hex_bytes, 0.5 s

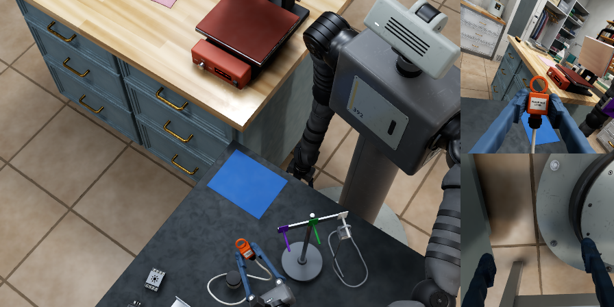R 204 2233 1071, -9 99 -8, 86 4 -51, 124. L 5 1438 512, -40 10 91, 85 -33 41, 27. Camera 2517, -2 87 48, 100 3 0

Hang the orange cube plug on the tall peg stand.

8008008008008008000007E49BC5BE55BBA493FFFF
